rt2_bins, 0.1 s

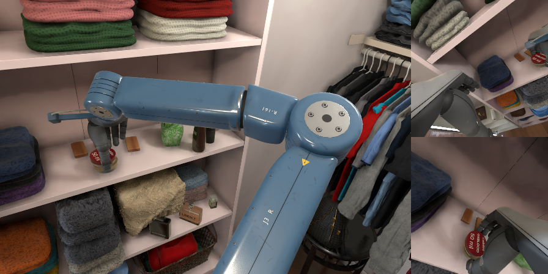R 692 -242 1546, 3 0 -100, 100 0 3, 83, tips 21 14 177, 29 118 178, 6 118 178, -18 119 173, -39 122 155. L 469 34 1689, 0 0 -100, -94 -34 0, 136, tips 21 16 175, 30 -148 177, 6 -149 178, -18 -150 173, -40 -147 146. Camera -38 -232 2057, 77 -35 -53, -37 -93 7

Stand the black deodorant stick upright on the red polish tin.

0 125 122 138 130 127 127 92 128 128 128 128 128 128 128 128 128 128 128 128 128 128 128 128 128 128 128 128 128 0 128 128 128 128 128 128 128 128 128 128 128 128 128 128 128
